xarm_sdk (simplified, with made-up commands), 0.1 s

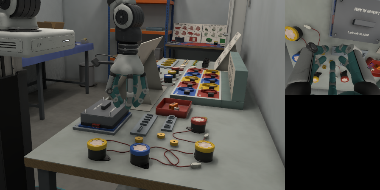R 509 -117 909, 0 0 -100, 72 70 0, 40, tips 0 -30 147, 26 -8 147, 16 22 147, -16 22 147, -26 -9 147. Base. Camera 758 -904 1168, -24 93 -28, 97 26 4
arm.set_servo_cartesian([509.1, -117.1, 908.5, -179.8, 0.0, 134.2])
arm.set_gripper_position(216)
arm.move_thumb(0.0, -30.3, 146.7)
arm.move_index(25.8, -8.4, 146.8)
arm.move_middle(16.0, 21.5, 147.0)
arm.move_ring(-15.7, 22.0, 147.0)
arm.move_little(-25.8, -8.5, 147.0)
base.move(0.0, 0.0, 0.0)

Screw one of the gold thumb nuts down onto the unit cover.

arm.set_servo_cartesian([523.1, -127.8, 906.7, -179.7, 0.5, 142.2])
arm.set_gripper_position(150)
arm.move_thumb(0.0, -26.3, 144.7)
arm.move_index(16.8, -5.4, 142.8)
arm.move_middle(10.0, 13.5, 143.0)
arm.move_ring(-9.7, 14.0, 143.0)
arm.move_little(-16.8, -5.5, 143.0)
